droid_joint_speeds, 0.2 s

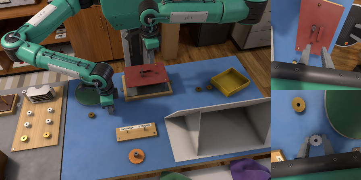R joints 84 40 -94 104 84 -83 -26, 565 -173 13, -1 0 -100, -100 -2 1, 31. L joints 96 24 -84 116 98 -95 9, 447 24 167, 0 1 -100, -100 -9 0, 28. Torso joints 585. Base. Camera 1145 -76 784, -65 2 -76, 12 99 -7

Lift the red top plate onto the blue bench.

[-0.03, 0.00, -0.01, -0.02, -0.03, 0.03, -0.01, 1.00, -0.08, -0.23, -0.05, -0.05, -0.11, 0.06, -0.12, 0.75, -0.001, 0.000, 0.000, 0.00]
